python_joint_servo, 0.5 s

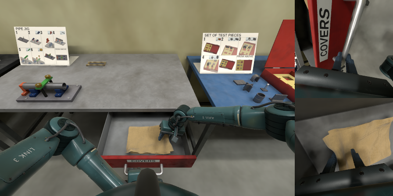R joints 71 27 -108 78 -91 48 -130, 478 -92 726, 0 27 -96, 0 96 27, 44. L joints 61 7 -131 111 -163 101 43, 309 65 726, 65 19 -73, -74 -1 -67, 14. Torso joints 398. Base. Head 0 41. Camera 114 0 1334, 75 0 -66, 0 -100 0
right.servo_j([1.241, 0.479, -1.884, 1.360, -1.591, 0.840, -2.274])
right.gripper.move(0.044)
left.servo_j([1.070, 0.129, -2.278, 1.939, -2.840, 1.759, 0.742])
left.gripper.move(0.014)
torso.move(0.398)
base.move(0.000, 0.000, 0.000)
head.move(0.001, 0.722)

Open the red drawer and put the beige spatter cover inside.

right.servo_j([1.314, 0.551, -1.886, 1.463, -1.619, 0.884, -2.232])
left.servo_j([1.064, 0.123, -2.280, 1.941, -2.833, 1.753, 0.738])
left.gripper.move(0.000)
